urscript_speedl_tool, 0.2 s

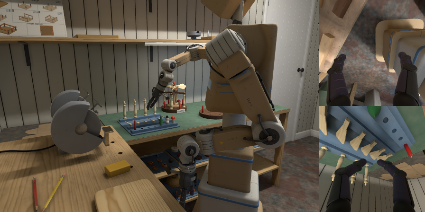R -67 344 1355, -45 87 20, -41 0 -91, 26, tips 0 -21 146, 0 21 146. L 96 559 696, 0 100 0, 40 0 92, 126, tips 0 75 146, 0 -74 147. Base. Camera 1263, 0 24 97, 100 1 0

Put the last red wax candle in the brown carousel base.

speedl(in_tool([-0.016, 0.224, 0.045, -0.22, -0.03, -0.36]), a=5) # right
rq_move(203) # right
set_thumb([0.000, 0.000, 0.000]) # right
set_index([0.000, 0.000, 0.000]) # right
speedl(in_tool([0.000, 0.000, 0.000, 0.00, 0.00, 0.00]), a=5) # left
rq_move(0) # left
set_thumb([0.000, 0.000, 0.000]) # left
set_index([0.000, 0.000, 0.000]) # left
set_base([0.000, 0.000, 0.00])
